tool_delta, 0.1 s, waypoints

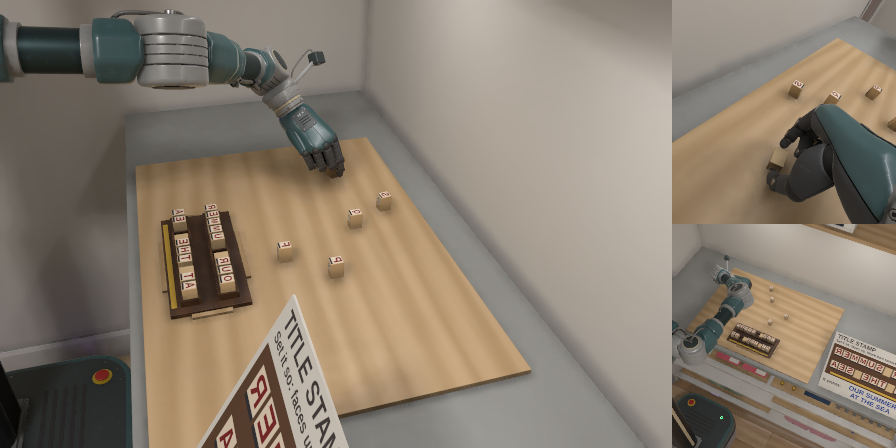R -1 609 1059, 28 94 20, 57 0 -82, 21, tips 15 22 124, 15 71 126, 6 44 74, -10 40 66, -22 39 59. Base. Camera 643, 1 58 82, 100 -1 0

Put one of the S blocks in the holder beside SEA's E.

R500500500500500500498t500503500i500497499m500500500r500500500l500500500 B500500500
